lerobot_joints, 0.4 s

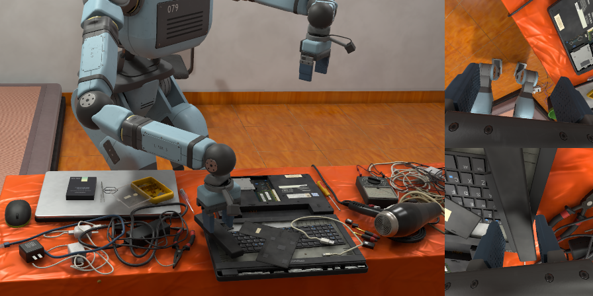R joints 41 42 -33 62 53 -88 28, 676 -550 68, 2 4 -100, -43 -90 -4, 42. L joints 83 13 -79 82 82 -98 68, 628 -3 319, 0 0 -100, 0 -100 0, 94. Torso joints 293. Camera 1372 -1628 850, -50 76 -41, 82 57 6
{"right_j1.pos": 41.1, "right_j2.pos": 42.0, "right_j3.pos": -32.7, "right_j4.pos": 62.2, "right_j5.pos": 53.4, "right_j6.pos": -88.2, "right_j7.pos": 28.0, "right_grip.pos": 45, "left_j1.pos": 82.7, "left_j2.pos": 12.6, "left_j3.pos": -79.2, "left_j4.pos": 82.0, "left_j5.pos": 81.6, "left_j6.pos": -98.0, "left_j7.pos": 68.2, "left_grip.pos": 100, "t1.pos": 292.6}

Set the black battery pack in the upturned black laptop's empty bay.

{"right_j1.pos": 40.7, "right_j2.pos": 41.1, "right_j3.pos": -32.9, "right_j4.pos": 60.2, "right_j5.pos": 52.7, "right_j6.pos": -86.1, "right_j7.pos": 27.1, "right_grip.pos": 45, "left_j1.pos": 82.7, "left_j2.pos": 12.6, "left_j3.pos": -79.3, "left_j4.pos": 81.9, "left_j5.pos": 81.6, "left_j6.pos": -98.0, "left_j7.pos": 68.1, "left_grip.pos": 100, "t1.pos": 292.6}
